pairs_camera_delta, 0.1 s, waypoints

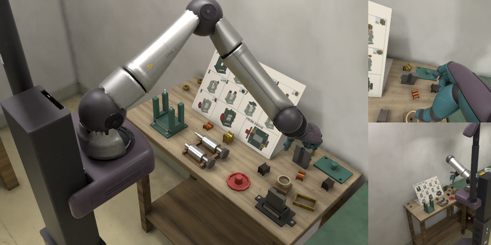R 365 68 1294, -6 57 82, 93 -25 25, 49, tips 15 3 125, 15 90 125, 6 44 74, -10 40 66, -21 39 59. Base. Camera 1085, 0 -76 -65

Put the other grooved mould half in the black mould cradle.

position x=+10 y=-5 z=+19 rotation rx=+1.9 ry=+9.4 rz=+9.0 grip=+1 thumb thumb_x=+0 thumb_y=-1 thumb_z=+0 index index_x=+0 index_y=+0 index_z=+0 middle middle_x=+0 middle_y=+0 middle_z=+0 ring ring_x=+0 ring_y=+0 ring_z=+0 little little_x=+0 little_y=+0 little_z=+0 | base forward=+0 left=+0 turn_left=+0.0
